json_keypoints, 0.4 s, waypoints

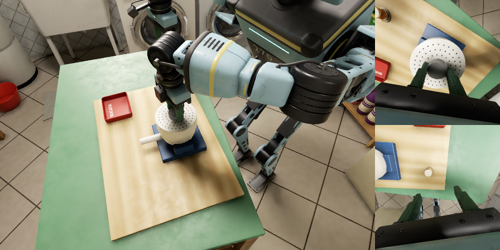R 429 -216 1054, 1 0 -100, 0 -100 0, 72. L 538 11 997, -1 0 -100, 3 100 -1, 42. Base. Camera 752 424 1536, -32 -52 -80, -82 56 -4
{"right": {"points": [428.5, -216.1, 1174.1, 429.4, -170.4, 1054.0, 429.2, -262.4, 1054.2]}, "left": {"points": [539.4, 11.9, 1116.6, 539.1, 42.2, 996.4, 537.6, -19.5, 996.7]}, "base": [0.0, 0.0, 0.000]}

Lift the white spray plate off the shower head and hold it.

{"right": {"points": [428.3, -216.6, 1174.3, 429.2, -170.9, 1054.2, 429.0, -262.9, 1054.4]}, "left": {"points": [538.0, 9.9, 1120.8, 517.7, 27.0, 1001.0, 557.5, -6.1, 1000.6]}, "base": [-0.1, 0.0, 0.000]}
